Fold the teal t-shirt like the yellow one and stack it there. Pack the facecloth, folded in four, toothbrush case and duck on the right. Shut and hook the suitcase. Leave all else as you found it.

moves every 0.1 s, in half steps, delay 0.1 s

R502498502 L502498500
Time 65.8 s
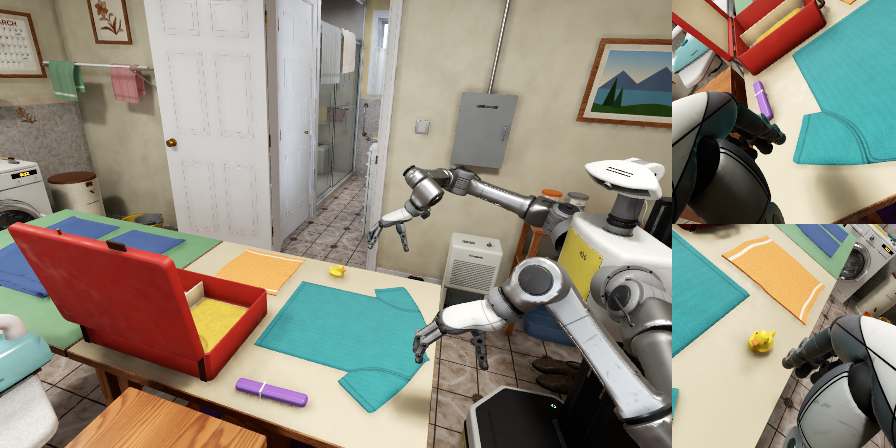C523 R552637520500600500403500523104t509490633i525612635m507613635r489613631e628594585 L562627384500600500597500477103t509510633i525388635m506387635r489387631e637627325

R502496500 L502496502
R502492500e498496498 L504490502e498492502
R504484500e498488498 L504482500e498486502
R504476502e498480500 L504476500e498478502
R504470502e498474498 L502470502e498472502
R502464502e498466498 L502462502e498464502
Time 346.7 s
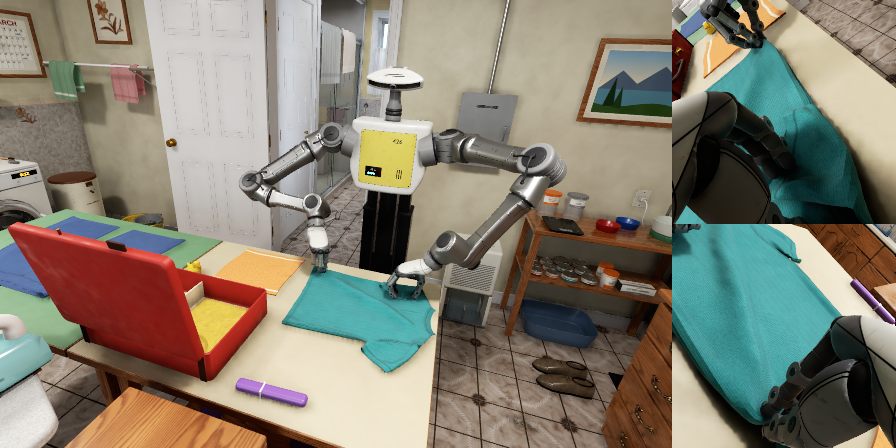C523 R494662520500600496515496401000t517539635i526551635m507552637r489547560e420613603 L563664490498600501596502472041t514478634i525421635m506420635r489420631e648554494

Rt503522492 L497498503r500505500
Rt503522492 L497498503t501496500i500505500m500505500r500505500
Rt503522492 L497498503i500505500m500505500r500505500
Rt503522492 L495498504t501497500i500505500m500505500r500505500
Rt503522492 L495498504t501497500i500505500m500505500r500505500
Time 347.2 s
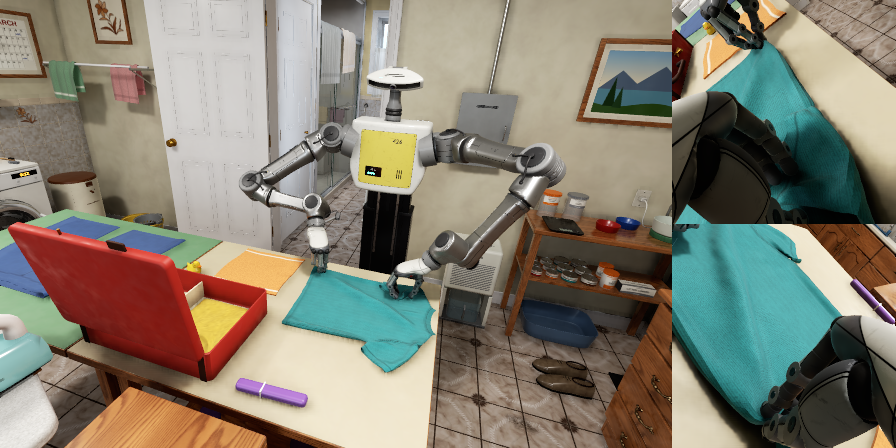C523 R494662520500600496515496401000t516539635i526551635m507552637r489547560e420613603 L562664491498600501596502472026t515472634i525429635m506429635r489429631e647554494

Rt503522492 L495498504t501497500i500505500m500505500r500505500
Rt503522492 L497498503t501497500i500505500m500505500r500505500
Rt503522492 L497500503t501496500i500505500m500505500r500505500
Rt503522492 L497500503i500505500m500505500r500505500
Rt503522492 L495498504t501496500i500505500m500505500r500505500
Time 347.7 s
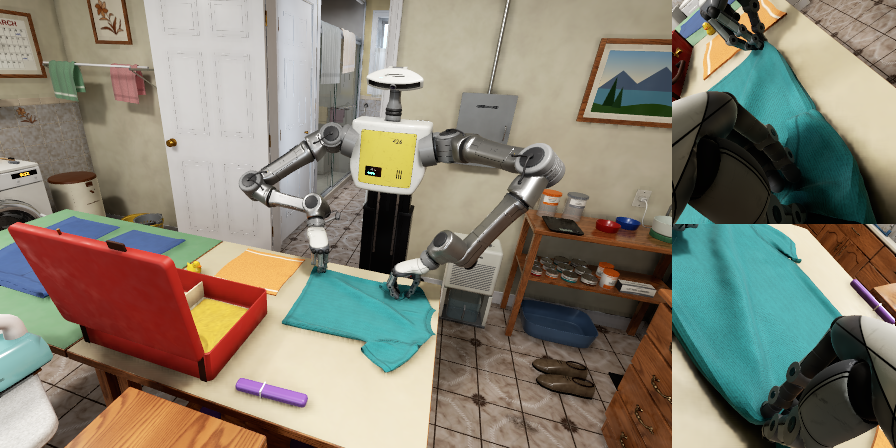C523 R494662520500600496515496401000t516539635i526551635m507552637r489547560e420613603 L561664491498600501596502472015t516467634i525436636m506436635r489436631e647555493

Rt503522492 L495498504t501496500i500506500m500505500r500505500
Rt503522492 L495498504i500506500m500505500r500505500
Rt503522492 L497498503t501496501i500506500m500505500r500505500
Rt503522492 L497498503i500506500m500505500r500506500
Rt503522492 L497498503t501495500i500506499m500505500r500506500
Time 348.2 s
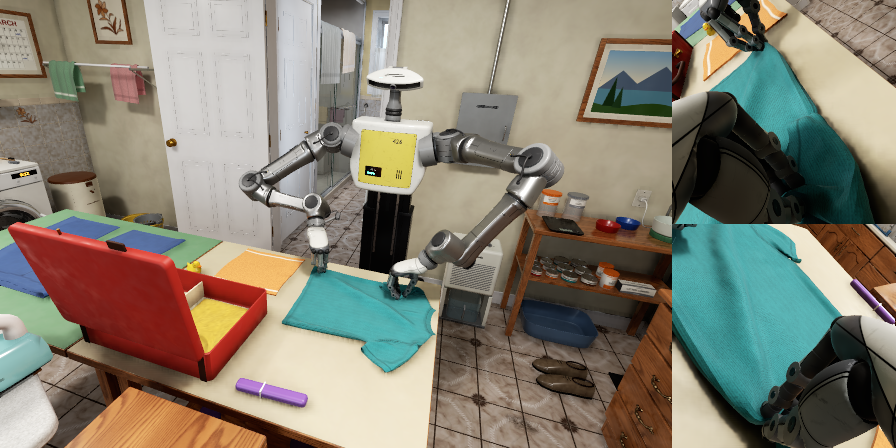C523 R494662520500600496515496401000t517539635i526551635m507552637r489547560e420613603 L560664491498600501596502472002t516462635i525444636m506443636r489444632e646555493

Rt503522492 Lt501493500m500506500r500505500
Rt503522492
Rt503522492 Lt501493498i499504498m500503498
Rt503522492 Lt502485495i498508497m499506497
Rt503522492 Lt503479492i497512495m499508496
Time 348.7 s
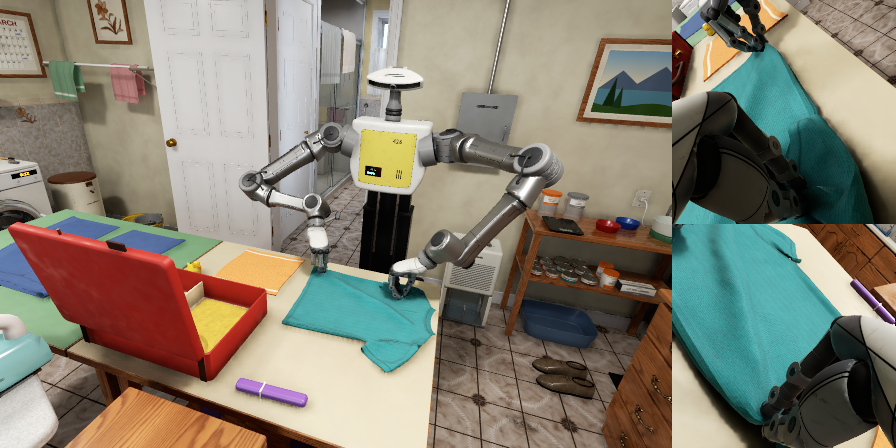C523 R494662520500600496515496401000t517539635i526551635m507552637r489547560e420613603 L560664491498600501596502472000t517461635i526446636m506446636r489449632e645554493

Rt503522492 Lt503477492i496512495
Rt503522492 Lt503477492
Rt503522492 Lt503476492
Rt503522492 L501500502t503478492
Rt503522492 Lt502479492
Rt503522492 L500498500t502479492i497513495
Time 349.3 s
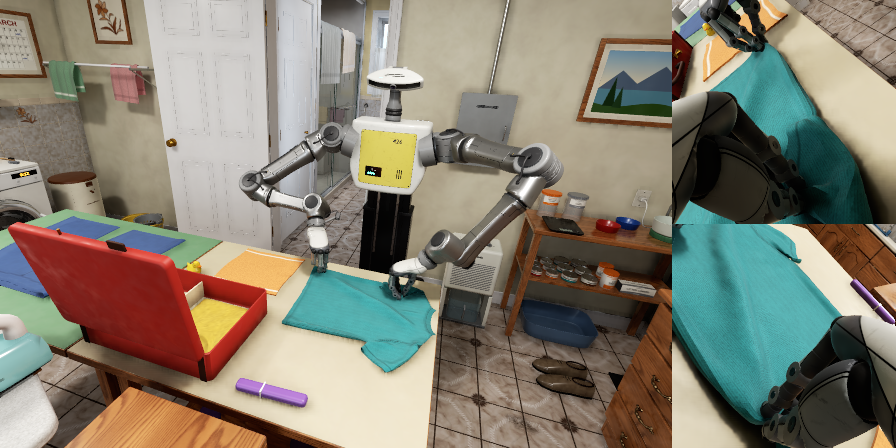C523 R494662520500600496515496401000t517539635i526551635m507552637r489547560e420613603 L560664491498600501596502472000t517459635i525446636m506447636r489449632e645555493

R500494500502502499500t503522492 L501492497t502479492
R499492498t503522492 L501486496t502479492
R499488496504504501500t503522492 L500482494t502479492
R499488496504504501500t503522492 L499478492t502478492
R501486496504504501500t503522492 L501476489t503478492
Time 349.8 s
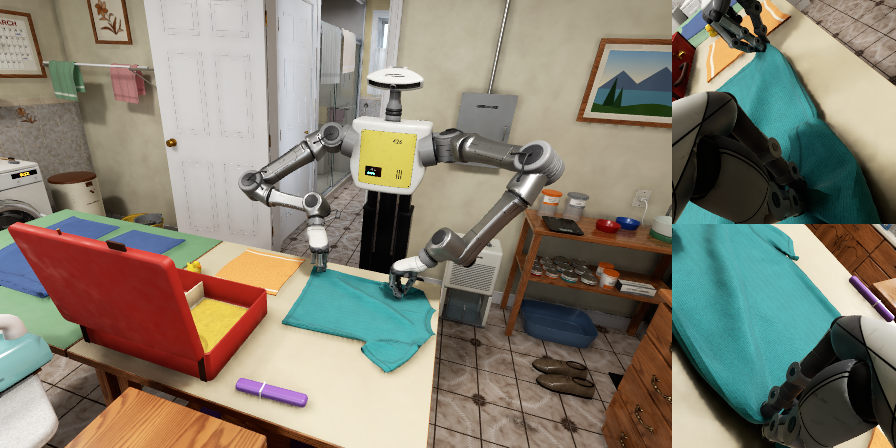C523 R494660519500600499513499401000t517539635i526551635m507552636r489547560e420612600 L560661490498600501596502472000t517460635i526447635m506448636r489449632e645552493

R501486496504504501500t503522492 L501476489t503478492
R501486496504504501500t503522492 L499476492t503478492
R501488496504504501500t503522492 L500480494t503478492
R501490496504504501500t503522492 L500482494t503478492
R499490498503504501500t503522492 L502486493t503478492
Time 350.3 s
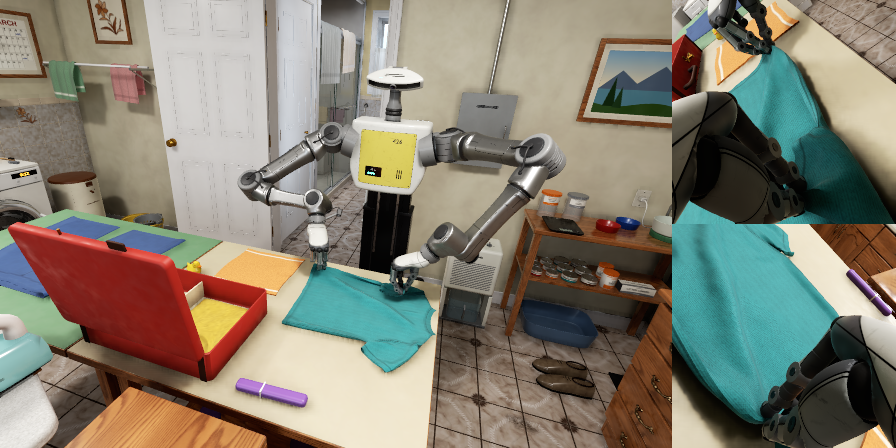C523 R494657518500600503509503400000t517539635i526551635m507552636r489547560e421610596 L559655487498600501596502472000t517460635i526447635m506448636r489449632e645547494

Rt503522492 L501492497t503478492
Rt503522492 Lt503478492
Rt503522492 Lt503478492
Rt503522492 Lt503478492
R499498498502500499500t503522492 L500498500t503478492
R497496492504502501500t503522492 L497494492501500497500t503478492
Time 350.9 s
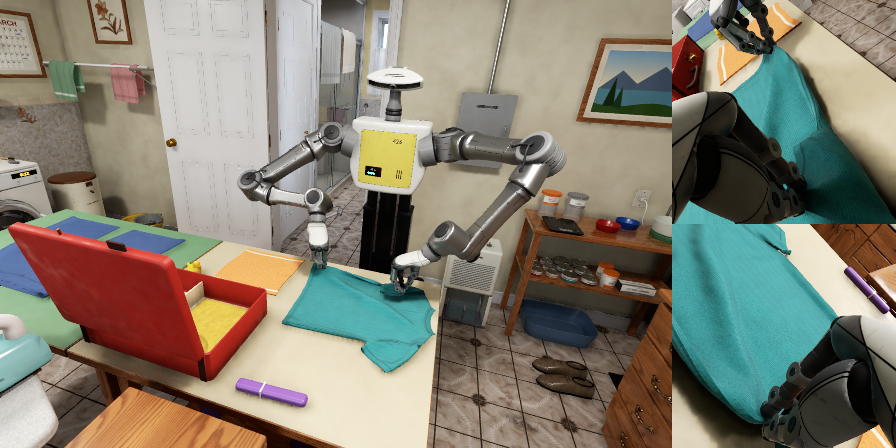C523 R494656518500600504508504400000t517539635i526551635m507552636r489547560e421610595 L560655486498600501596502472000t517460635i526447635m506448636r489449632e645547494

R495492487506504500500t503522492 L497492484503498497500t503478492
R494490481509506501500t503522492 L495490479504498499500t503478492
R494490477511506501500t503522492 L494492477506498498500t503478492
R494492477513508500500t503522492 L493492473506498498500t503478492
R493492475513508500500t503522492 L492492469505498496500t503478492
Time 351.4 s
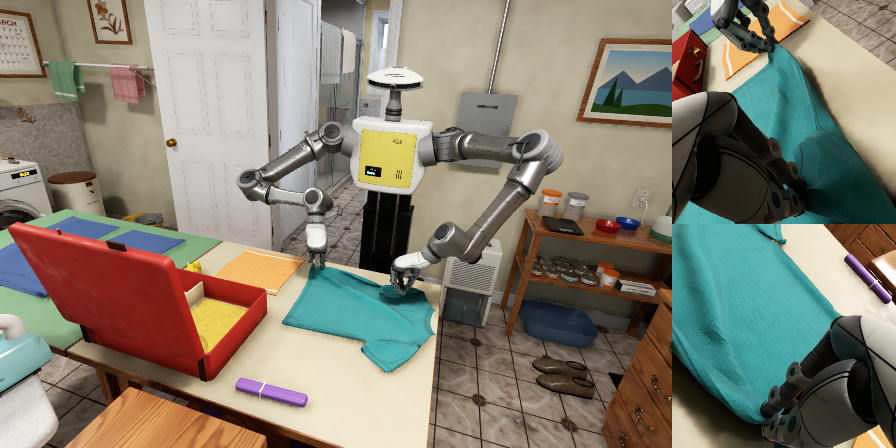C523 R492655512500599513502513401000t517539635i526551635m507552636r489547560e422607588 L558653480500600506597501474000t517460635i526447635m506448636r489449632e641545492

R491494474515510501500t503522492 L491492467505498496500t503478492
R492494475515508501500t503522492 L491494467507498496500t503478492
R493498475517508500500t503522492 L493498467508498497500t503478492
R493500475516508499500t503522492 L493500467508498497500t503478492
R493502475516508499500t503522492 L493504467509498497500t503478492
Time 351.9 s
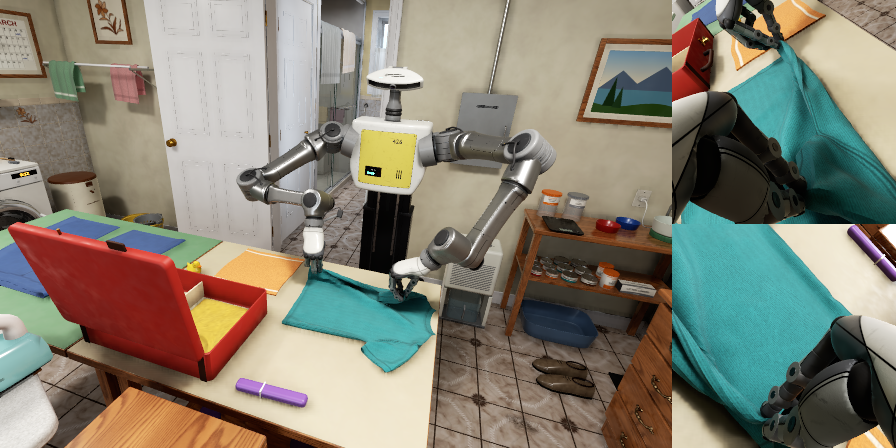C523 R490655506502596528495528404000t517539635i526551635m507552636r489547560e425604579 L556652471503599512597500475000t517460635i526447635m506448636r489449632e634546490

R492504477515506499500t503522492 L491506467509500497500t503478492e473534490
R493508479515506499500t503522492 L492510469509500497500t503478492e478546491
R495508480515506499500t503522492 L495512472508500497500t503478492e480548492
R496508482513506500500t503522492 L495514474508500497500t503478492
R495508485511506501500t503522492e512490475 L495512479508500497500t503478492
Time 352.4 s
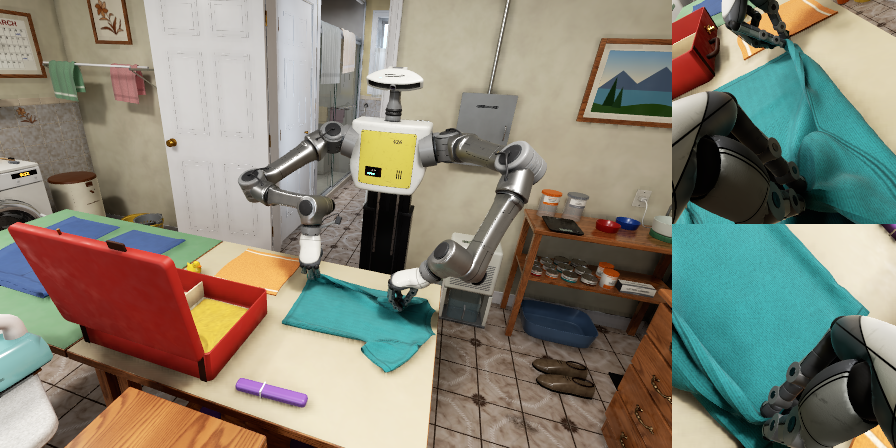C523 R489657501504592539491539408000t517539635i526551635m507552636r489547560e428602571 L555655464505598520597500475000t517460635i526447635m506448636r489449632e629554488

R497508491508504499500t503522492 L494510483506498498500t503478492
R498506494506502500500t503522492 L496508489504500499500t503478492
R499502498t503522492 L498504494t503478492
Rt503522492 L500500500500500500500t503478492
Rt503522492 Lt503478492
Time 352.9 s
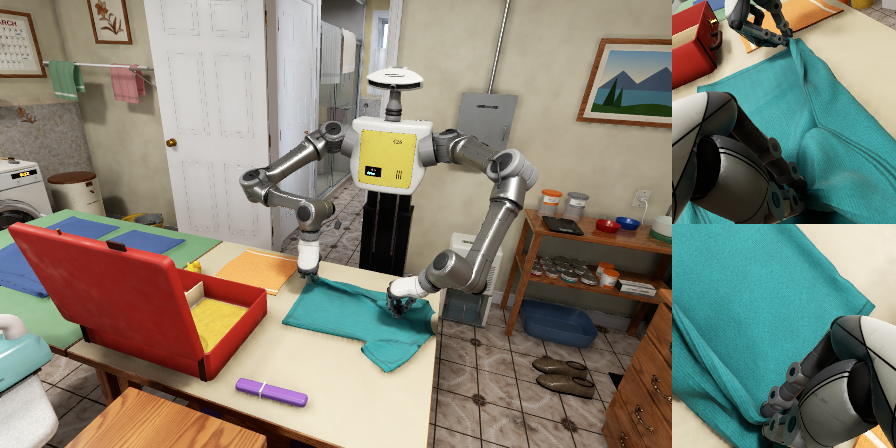C523 R488658499505590543489544411000t517539635i526551635m507552636r489547560e430601568 L554657461506597524597500475000t517460635i526447635m506448636r489449632e625558487

Rt503522492 Lt503478492
Rt503522492 Lt503478492
Rt503522492 Lt503478492
Rt503522492 Lt503478492
Rt503522492 L501500502t503478492
Rt503522492 Lt503478492
Rt503522492 L501498502t503478492
Rt503522492 Lt503478492
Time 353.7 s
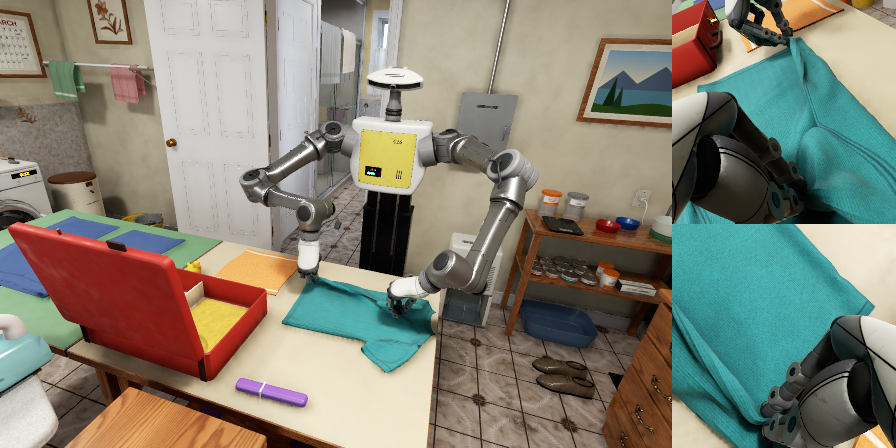C523 R488658499505590543489544411000t517539635i526551635m507552636r489547560e430601568 L554657461506597523597500476000t517460635i526447635m506448636r489449632e625558487

Rt503522492 Lt503478492
R500500500502502499500t503522492 L500502500t503478492
R499504498t503522492 L499506498502500499500t503478492
R499508496502500499500t503522492 L499512496504500499500t503478492e489536498
R499512498504498499500t503522492 L498514494504500499500t503478492
R499510498504500499500t503522492 L498516494504500499500t503478492
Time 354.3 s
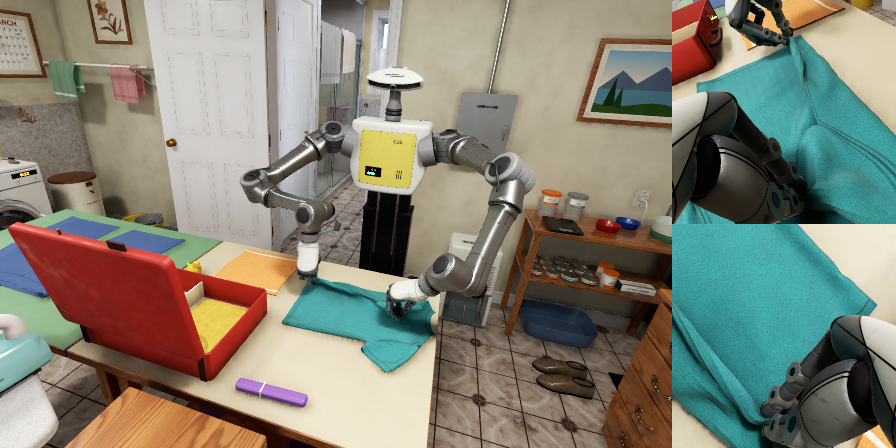C523 R488660499506589546489546412000t517539635i526551635m507552636r489547560e430601568 L553660460507596526597500475000t517460635i526447635m506448636r489449632e624562487

R499508498t503522492 L499512496t503478492
Rt503522492 L500506500t503478492
R501500502500500500500t503522492 L500500500t503478492
R501498502t503522492 Lt503478492
Rt503522492 Lt503478492
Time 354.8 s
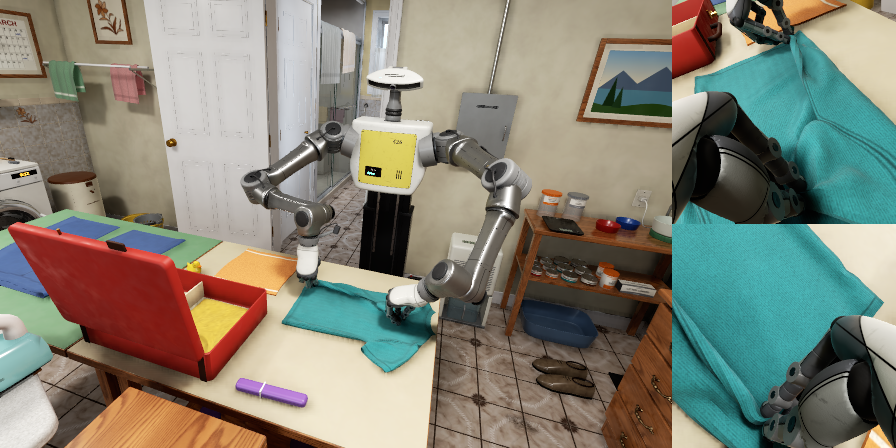C523 R488661498506588546489547412000t517539635i526551635m507552636r489547560e431602567 L553662459507596526597500475000t517460635i526447635m506448636r489449632e622565487

Rt503522492 Lt502478492
R498498501t502516494i498497498m499496496r500499502 Lt502485495i498506498m500501498r500495500
R497496499t500501498i501511502m500511499r500497506 Lt499500498i500491501m501488500r500489500
Rt498488499i500520502m500521500r500498507 Lt498513499i500481501m500480500r500480500
R499496496t497483499i501522500m500518499r500499506 Lt497517499i501477500m500477500r500479500
R499496496i499516499m500516500r500499506 Li499482498m500486499
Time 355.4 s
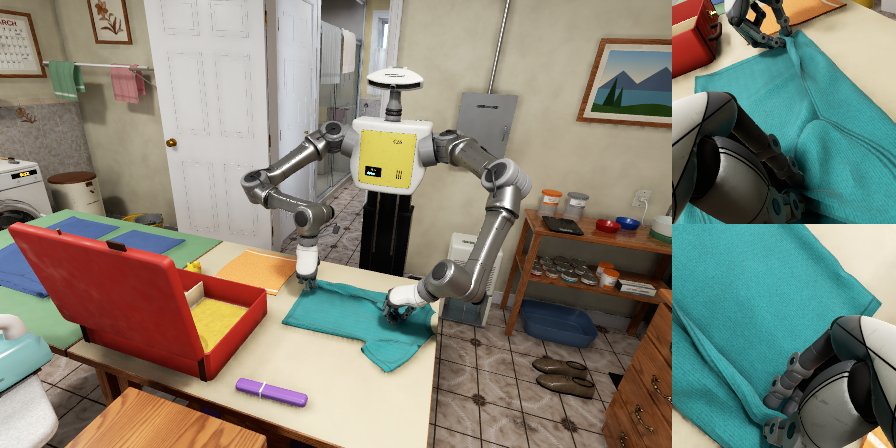C523 R488661497506588546489547412022t515531634i526569637m507570636r489544567e431602567 L553662459507596526597500475022t515469634i526432637m506429636r489430632e622565487

R498496494t499493500 Lt499507500r500492500
Rm500504500
R499496498m500501500 Lm500499500
hold
R500498500
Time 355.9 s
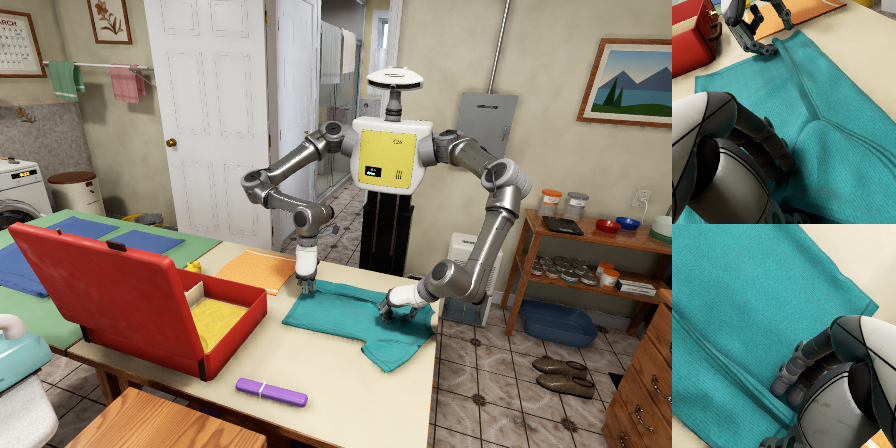C523 R487661496506588546489547412037t514524634i525577635m507577635r489543571e431601566 L553662459507596526597500475037t514476634i525423635m507423635r489422632e622565487

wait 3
R497492497498500501500t500499500i500501500m500501500 L500490500t500501500i500499500m500498500r500498500
R494486489496500501500t499496500i500504500m500504500 L498482494496500501500t499504500i500496500m500496500r500496500
R492482484494500502500i500504500 L498476488494500502500
R494480481492500501500 L497474486492500503500
R494476481490500501500 L497472486492498503500t500501500
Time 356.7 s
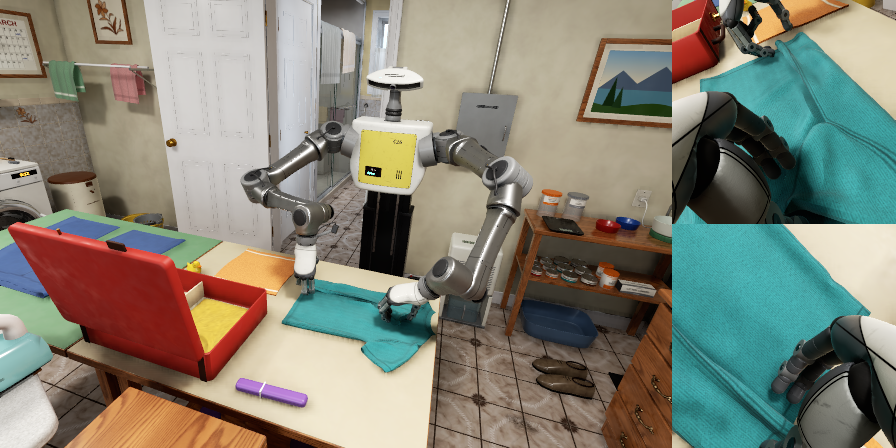C523 R486658493505590544489544411044t514521634i525580635m507581635r489543571e431600565 L553659457506597524597500475044t514479634i525419635m507419635r489419632e623562487

R492474484488498502500 L497470484491498503500
R492474484488498502500 L498470482489496504500
R490472484485498501500 L499470479489494504500
R490472484485496501500 L501472478487492505500
R489472487484496501500 L500474481487492505500
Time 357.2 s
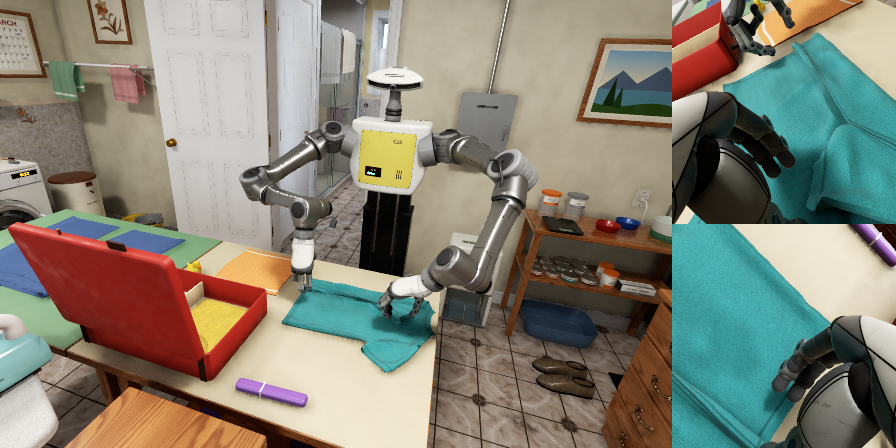C523 R484652488504594534489534407045t514520634i526581635m507581635r489543571e430598566 L552652451503599515598501479045t514480634i525419635m507419635r489418632e627557488

R490472489485496501500 L502476480487492505500
R491474492485498501500 L500476481489492504500
R492476494488498502500 L502480480489494504500
R490480495488498502500 L502484482489494504500
R490482497490498501500 L502488487491494505500
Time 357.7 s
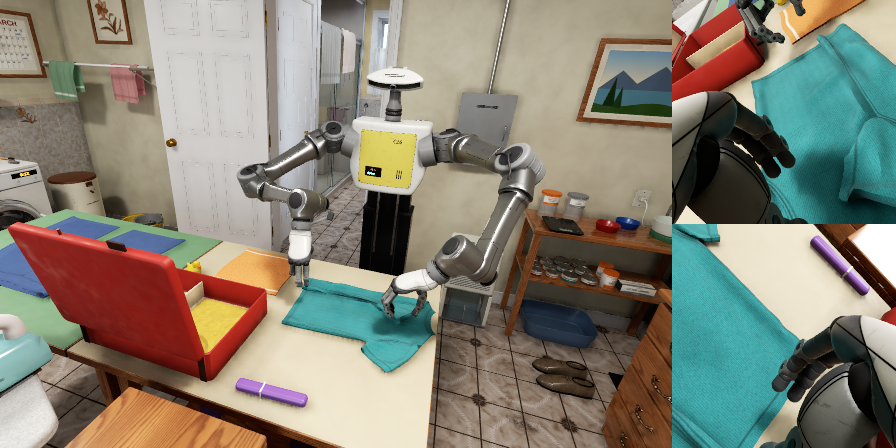C523 R481646484502597522492522403045t514520634i526581635m507581635r489543571e427596569 L552646445499600504599502485045t514480634i525419635m507419635r489418632e631554489

R494484500492498501500 L502488489493496504500
L502492495496498501500
hold
hold
hold
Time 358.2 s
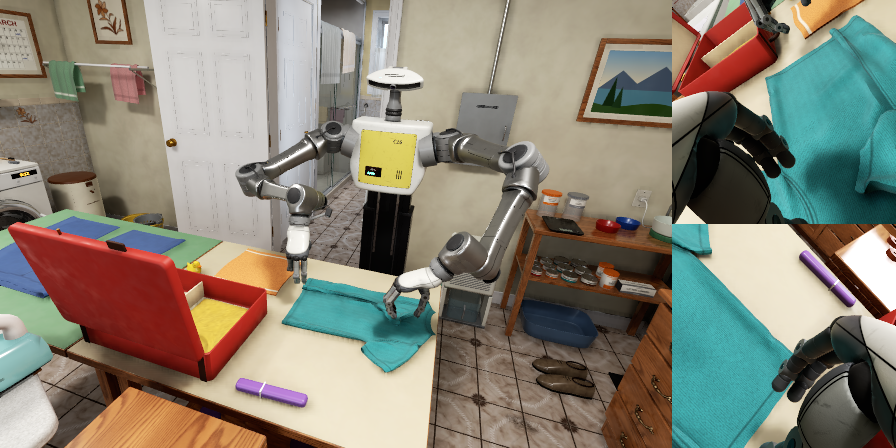C523 R480644483501598518493518402045t514520634i526581635m507581635r489543571e426596570 L552645443497600501599503488045t514480634i525419635m507419635r489418632e632553489

R501498502
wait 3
R499500490498502501500t500503500i500499500 L496502493498500501500
R497502478496504499500t501507499i500497499m500498499r500500499 L493504479496500501500
R497506467494506500500t500502500i500499500m500499500r499500500 L489508468494502500500
R497506461494508500500i500499500m500498500r499500500 L489510462494502500500
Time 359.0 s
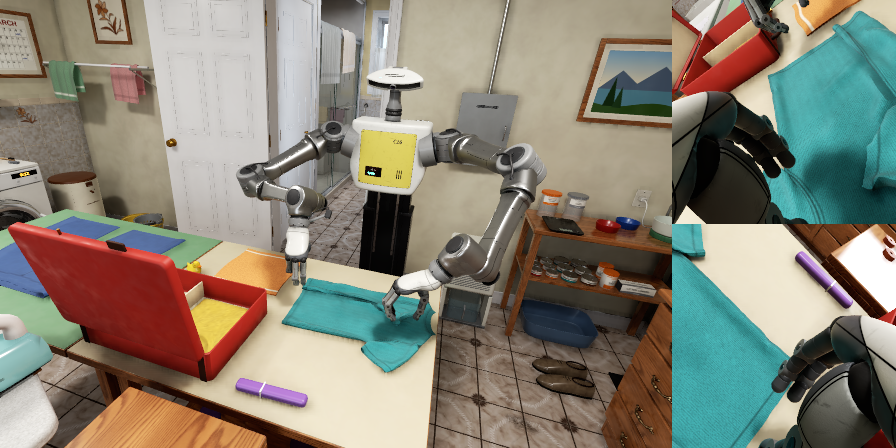C523 R480644479502599516490516402038t514525634i525579635m507580635r489543571e428597568 L551646439496600498599503487045t514480634i525419635m507419635r489418632e630556488

R496508457492510503500r500500501 L486510460492502501500
R495508455492510503500r501500500 L487512456490502501500
R496508453492510501500e524504473 L484512455490502501500
R496506451492510501500 L484510453490502501500
R495506455492510501500 L485510456492502501500
